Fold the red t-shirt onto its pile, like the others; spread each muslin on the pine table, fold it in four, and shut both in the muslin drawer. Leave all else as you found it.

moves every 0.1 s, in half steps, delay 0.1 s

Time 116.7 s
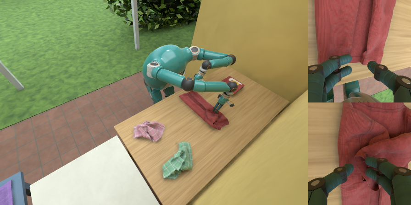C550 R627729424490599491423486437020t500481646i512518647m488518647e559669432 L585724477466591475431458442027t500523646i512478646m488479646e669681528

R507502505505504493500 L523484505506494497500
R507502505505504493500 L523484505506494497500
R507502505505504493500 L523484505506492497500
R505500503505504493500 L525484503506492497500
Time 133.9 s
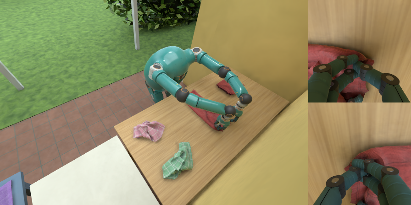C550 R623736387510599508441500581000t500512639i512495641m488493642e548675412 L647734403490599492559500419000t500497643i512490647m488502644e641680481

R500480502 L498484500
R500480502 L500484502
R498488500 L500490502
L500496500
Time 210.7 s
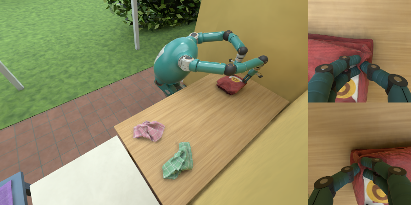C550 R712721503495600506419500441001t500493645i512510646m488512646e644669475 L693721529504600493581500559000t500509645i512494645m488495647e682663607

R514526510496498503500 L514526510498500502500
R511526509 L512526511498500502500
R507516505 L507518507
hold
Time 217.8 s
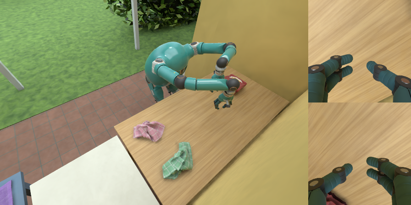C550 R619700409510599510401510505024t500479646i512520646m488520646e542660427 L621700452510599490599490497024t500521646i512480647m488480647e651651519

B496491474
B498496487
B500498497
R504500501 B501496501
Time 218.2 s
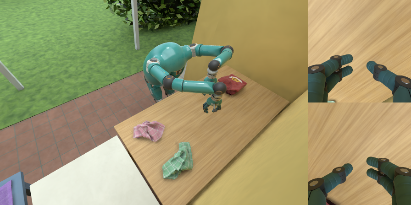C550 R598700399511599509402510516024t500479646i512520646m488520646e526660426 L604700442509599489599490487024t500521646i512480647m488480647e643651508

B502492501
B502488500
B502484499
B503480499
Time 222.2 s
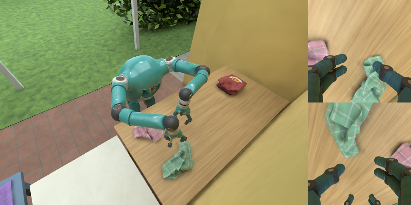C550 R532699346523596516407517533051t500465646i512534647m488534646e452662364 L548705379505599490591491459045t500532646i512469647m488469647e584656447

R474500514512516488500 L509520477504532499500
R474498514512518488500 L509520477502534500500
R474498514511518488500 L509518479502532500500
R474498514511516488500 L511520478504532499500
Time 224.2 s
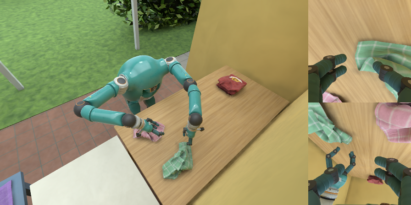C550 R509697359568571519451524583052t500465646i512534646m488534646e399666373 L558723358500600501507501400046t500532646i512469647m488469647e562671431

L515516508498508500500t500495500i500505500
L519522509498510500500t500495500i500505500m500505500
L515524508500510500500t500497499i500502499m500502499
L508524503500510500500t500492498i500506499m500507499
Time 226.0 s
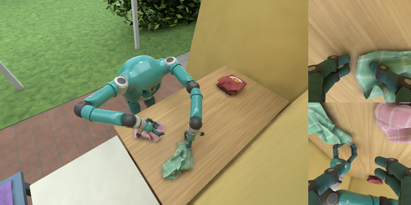C550 R509697359568571520450524583052t500465646i512534646m488534646e399666373 L561738359500600500494500400033t500525645i512476646m488476647e569678434

L500506500
L500506500
L500506500
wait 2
Lt500496500i500504500m500504500
hold
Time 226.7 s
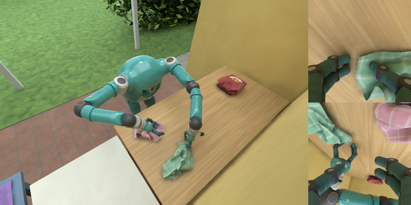C550 R509697359568571519450524583052t500465646i512534646m488534646e399666373 L561738359500600500494500400032t500525645i512476646m488476646e569679433

Lt500496500i500504500m500505500
Lt500496500i500504500m500504500
Lt500496500i500504500m500504500
Lt500496500i500504500m500504500
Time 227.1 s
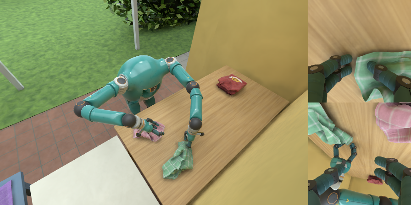C550 R509697359568571520450524583052t500465646i512534646m488534646e399666373 L561738359500600500494500400024t500521645i512480646m488480646e569679433

Lt500496500i500504500m500504500
Lt500496500i500504500m500504500
Lt500496500i500504500m500504500
Lt500496500i500504500m500504500
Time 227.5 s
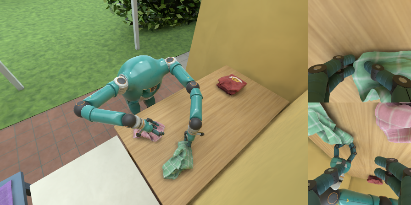C550 R509697359568571520450524583052t500465646i512534646m488534646e399666373 L561738359500600499494499400014t500516645i512485646m488485646e569679434

Lt500496500i500504500m500504500
Lt500496500i500504500m500504500
Lt500496500i500504500m500504500
Li500504500m500504500
Lt500496500i500504500m500505500
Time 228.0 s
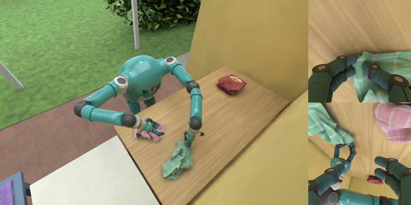C550 R509697359568571520450524583052t500465646i512534646m488534646e399666373 L561738359500600499494499400003t500510645i512491646m488490646e569679434

Li500504500m500505500
Lt500496500i500505500m500505500
Lt500496500i500505500m500505500
Lt500501500i500506500m500506500
Li500507499m500507499
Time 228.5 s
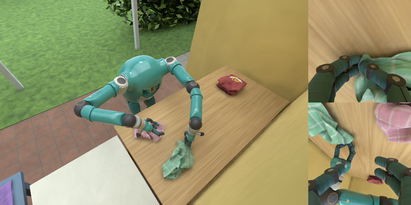C550 R509697359568571519450524583052t500465646i512534646m488534646e399666373 L561738359500600499494499400000t500508646i512493647m488493647e569678434

Lt500493497i500505497m500506497
L500508500t500485494i500509495m500509495
Lt500480491i500513493m500513493
L500506502500500500500t500480491m500514493
Li500515493
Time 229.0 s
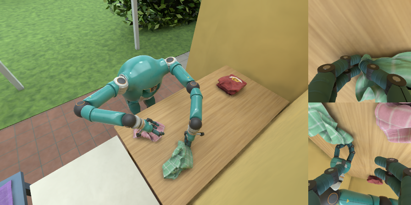C550 R509697359568571520450524583052t500465646i512534646m488534646e399666373 L561738359500600499494499400000t500509646i512494647m488495647e569678434

hold
Lt500481490
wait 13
L502486502502500500500
L503466504
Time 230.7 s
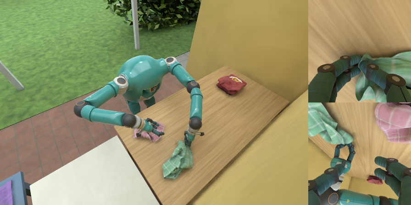C550 R509697359568571520450524583052t500465646i512534646m488534646e399666373 L561738359500600499494499400000t500508646i512494647m488495647e570678434

L503452504500500498500t500482491
L505450505
L505452507495496497500
L507452507493494495500
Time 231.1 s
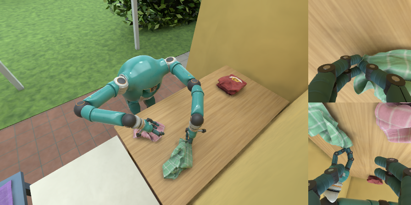C550 R509697359568571520450524583052t500465646i512534646m488534646e399666373 L562729360501600499494499400000t500507645i512495647m488496647e570674434

L509454509491494493500
L510452511491496495500
L512454512491496495500
L512454512491494495500
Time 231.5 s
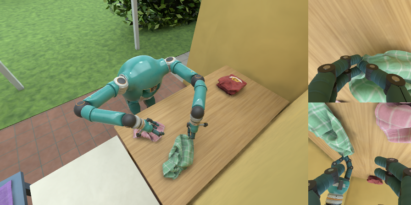C550 R509697359568571520450524583052t500465646i512534646m488534646e399666373 L564719362505600493498493400000t500507645i512495647m488496647e576667438

L514454514491494495500
L514458514493496495500
L509474509495498497500
hold
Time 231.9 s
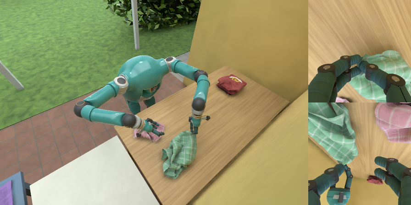C550 R509697359568571520450524583052t500465646i512534646m488534646e399666373 L567708365510599487501486401000t500507645i512495647m488496647e581662443

L500500500
hold
hold
hold
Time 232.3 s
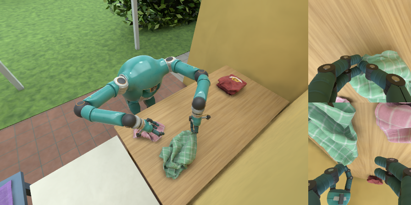C550 R509697359568571520450524583052t500465646i512534646m488534646e399666373 L567708365510599486501486401000t500507645i512495647m488496647e582661444

hold
hold
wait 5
L509482509494496499500
L521462517490494499500
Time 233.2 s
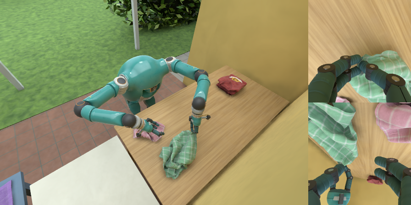C550 R509697359568571520450524583052t500465646i512534646m488534646e399666373 L567708365510598486501486401000t500507645i512495647m488496647e581661444

L525452523486494500500
L523454521486494500500
L523456519488494500500
L523456519488492500500
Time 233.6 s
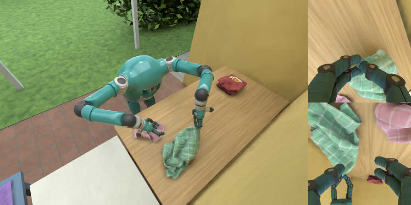C550 R509697359568571520450524583052t500465646i512534646m488534646e399666373 L572699369512597478505477403000t500507645i512495647m488496647e588657451

L521454521488492500500
L521454521486494500500
L521454519486494500500
L521456519488494500500
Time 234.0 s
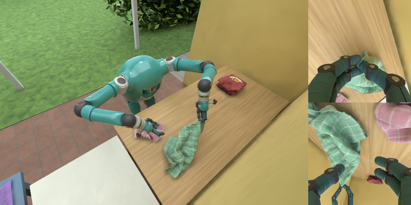C550 R509697359568571520450524583052t500465646i512534646m488534646e399666373 L576689373513594469510467406000t500507645i512495647m488496647e594653459

L521454519488494498500
L521454519488494498500
L519454520488492500500
L519456520488492500500
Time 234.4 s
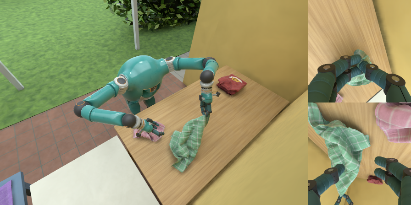C550 R509697359568571520450524583052t500465646i512534646m488534646e399666373 L581678378517590459515457411000t500507645i512495647m488496646e597650466

L519454520486494500500
L519454520486494500500
L519454520486494502500
L519454518486494502500e509484533
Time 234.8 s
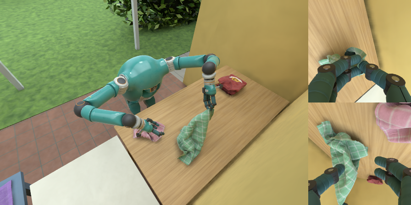C550 R509697359568571520450524583052t500465646i512534646m488534646e399666373 L586668382519585451519448417000t500507645i512495647m488496646e600647473

L517454518486494504500
L517452520487494506500
L517452520485494506500
L517454518484492504500
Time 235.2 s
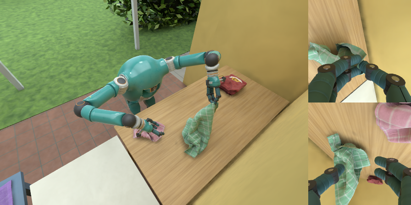C550 R509697359568571520450524583052t500465646i512534647m488534646e399666373 L589657386519580443525440424000t500507645i512495647m488496646e602645480

L517454518486492504500
L517452518486494504500
L517452520484494504500
L515456518486494504500
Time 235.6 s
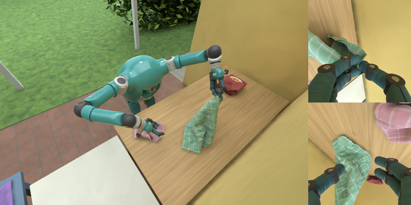C550 R509697359568571520450524583052t500465646i512534646m488534646e399666373 L593647390520574436530433432000t500507645i512495647m488496646e604643485

L508472511492496503500
hold
hold
hold
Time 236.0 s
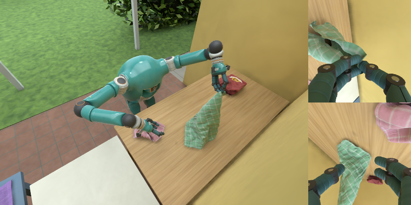C550 R509697359568571520450524583052t500465646i512534646m488534646e399666373 L594642392520571433533430436000t500507645i512495647m488496646e604643488

hold
hold
hold
hold
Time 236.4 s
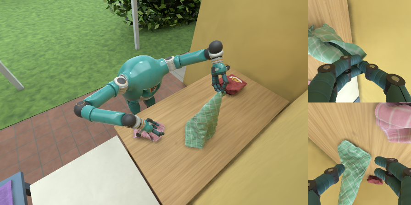C550 R509697359568571520450524583052t500465646i512534646m488534646e399666373 L594642392520571433533430436000t500507645i512495647m488496646e604643488

hold
hold
hold
hold
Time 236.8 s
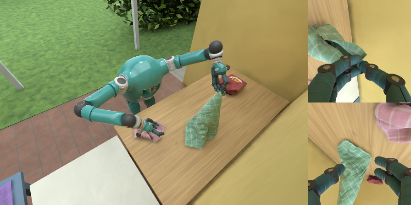C550 R509697359568571520450524583052t500465646i512534646m488534646e399666373 L594642392520571433533430436000t500507645i512495647m488496646e604643488

hold
hold
hold
hold
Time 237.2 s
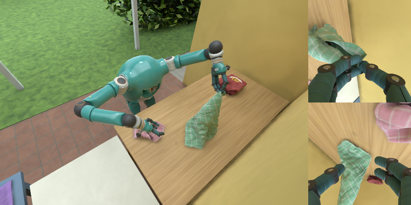C550 R509697359568571520450524583052t500465646i512534646m488534646e399666373 L594642392520571433533430436000t500507645i512495647m488496646e604643488

hold
hold
hold
hold
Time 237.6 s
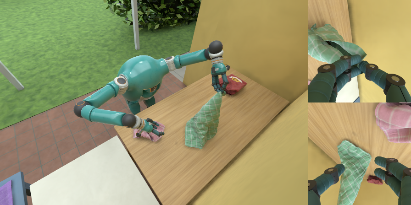C550 R509697359568571520450524583052t500465646i512534646m488534646e399666373 L594642392520571433533430436000t500507645i512495647m488496646e604643488

hold
L502494500498500500500
L503470495496496499500
L505442493492490497500
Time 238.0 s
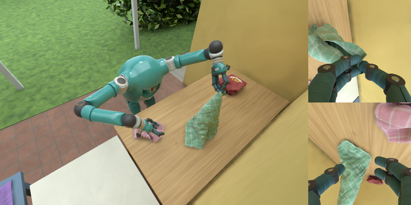C550 R509697359568571520450524583052t500465646i512534646m488534646e399666373 L594642391520571432533430437000t500507645i512495647m488496646e604643488

L503430492492488497500
L503430492492488497500
L505434491491490495500
L505438491489490495500
